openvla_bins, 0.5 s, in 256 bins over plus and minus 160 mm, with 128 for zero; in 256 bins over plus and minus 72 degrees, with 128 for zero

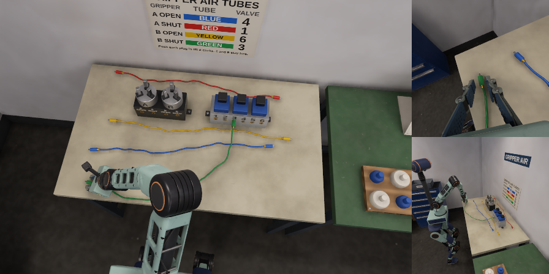R -438 175 1164, -58 15 80, 28 -89 37, 30. Base. Camera 1186, 1 -38 -92

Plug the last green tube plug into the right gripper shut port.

123 132 139 127 128 128 56 128 128 128
